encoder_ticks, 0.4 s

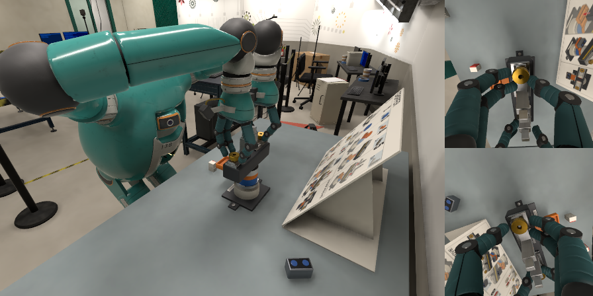R joints 130 74 -83 103 -68 95 86, 485 -198 169, 0 0 -100, -89 46 0, 31, tips 0 -24 145, 12 24 147, -12 24 147. L joints 132 28 -75 71 -73 97 55, 503 -76 166, 0 -1 -100, 95 -31 0, 18, tips 0 21 145, 12 -19 146, -12 -9 143. Torso joints 393. Base. Camera 652 -601 433, -38 78 -50, 90 43 -2
3530,2887,1106,3223,1278,3123,3022,31,0,-24,145,12,24,147,-12,24,147,3554,2368,1191,2851,1214,3153,2673,18,0,21,145,12,-19,146,-12,-9,143,393,0,0,2048

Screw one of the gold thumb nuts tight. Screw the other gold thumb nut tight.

3528,2887,1105,3223,1278,3122,3022,30,0,-24,145,12,24,147,-12,24,147,3582,2379,1137,2859,1255,3119,3145,21,0,21,145,12,-17,147,-12,-14,146,393,0,0,2048
